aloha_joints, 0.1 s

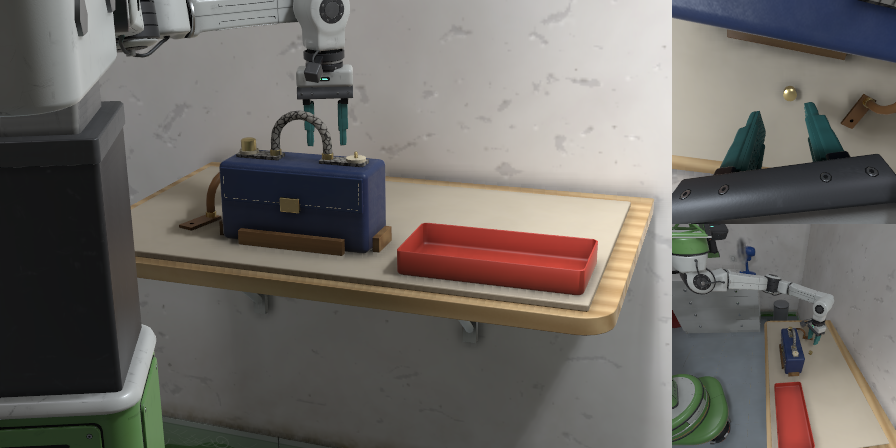R joints -8 76 85 74 -75 -90 -62, 805 -298 155, 1 -1 -100, 6 100 0, 45. Torso joints 431. Base. Camera -962 -239 595, 95 -4 -32, -5 -100 -3
[-0.144, 1.327, 1.489, 1.298, -1.309, -1.574, -1.083, 0.48, 0.431, 0.000, 0.000, 0.000]

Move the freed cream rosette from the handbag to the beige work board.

[-0.143, 1.364, 1.500, 1.417, -1.353, -1.608, -0.761, 0.48, 0.433, 0.000, 0.000, 0.000]
